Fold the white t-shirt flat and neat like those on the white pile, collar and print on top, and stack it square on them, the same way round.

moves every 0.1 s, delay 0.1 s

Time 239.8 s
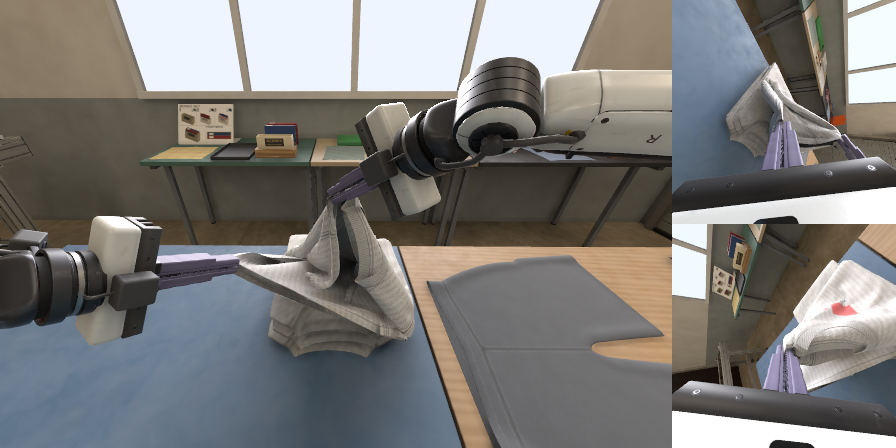C532 R502548352449559563537581454004e604509278 L460568332550548572527412540002e366534240 E500531

R503493498 L489488497499503501500
R503494498500499500500 L491489498499502501500
R502495498 L492491498499502501500
R502496499500499500500 L494494498
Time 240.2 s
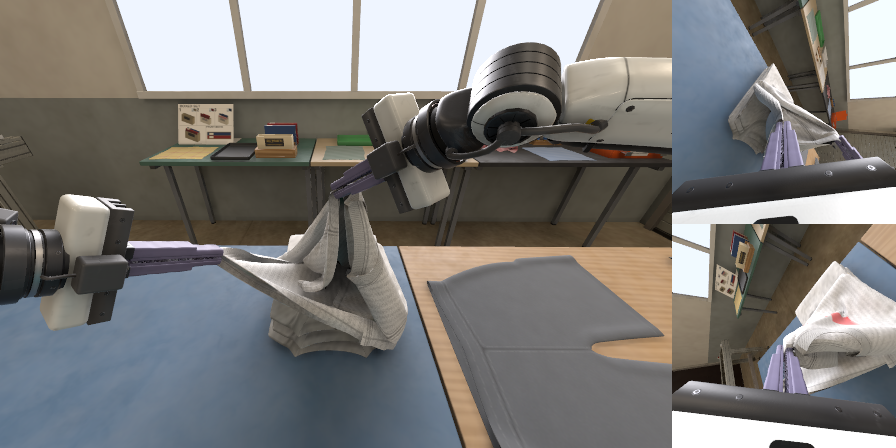C532 R503545351448558562537581455004e606509277 L456563331552550570530413540002e365536235 E500531

R501497500 L496496499500501500500
R501499500 L498497500
hold
hold
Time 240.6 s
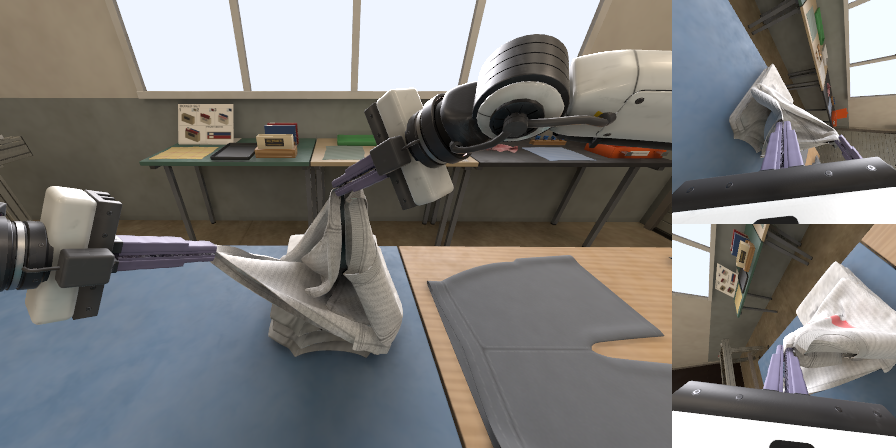C532 R504544351447558562538581456004e607509276 L454561330553550569531414540002e364537233 E500531

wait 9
R500498499501500500500 L499498499
R500496498 L498496499
R501493497 L497492499
R502491496500499501500 L496490499500501500500
